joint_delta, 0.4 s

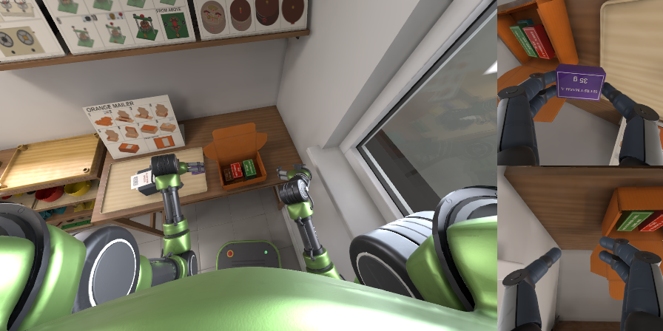R joints -16 -24 134 -47 -71 -74, 465 -198 993, 70 13 -70, -26 96 -8, 55, tips 0 -37 145, 12 35 146, -12 35 147. L joints 10 -6 125 -10 -94 -92, 494 239 963, 42 -44 -79, 8 89 -45, 58, tips 0 37 145, 12 -38 147, -12 -38 147. Torso joints 676. Base. Head -2 60. Camera 98 -2 1665, 50 -2 -87, -3 -100 0

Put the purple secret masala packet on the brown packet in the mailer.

R500500500500500500499t500500500i500500500m500500500 L317560441426573143485t500476494i500522495m500522496 B500500500 E499499
